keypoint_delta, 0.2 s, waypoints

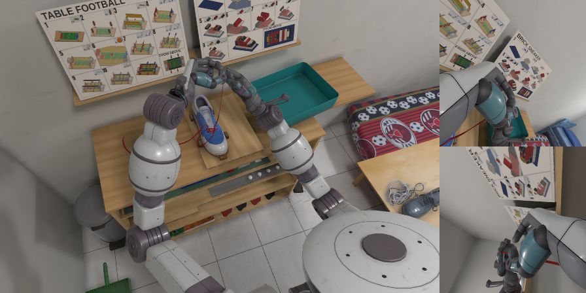R 40 651 687, -47 -76 -45, -58 -13 81, 7, tips 24 39 133, 26 78 135, 9 54 93. L 14 594 666, 90 23 36, 37 -1 -93, 0, tips 24 -49 133, 28 -65 135, 9 -55 79. Base. Camera 1826, 0 84 54, 100 0 0

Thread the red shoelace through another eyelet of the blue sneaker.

R493500494503493508509494500t500499500i500500500m500500500 L511498503501495500502495500t501491495i502509495m500500500 B500500500
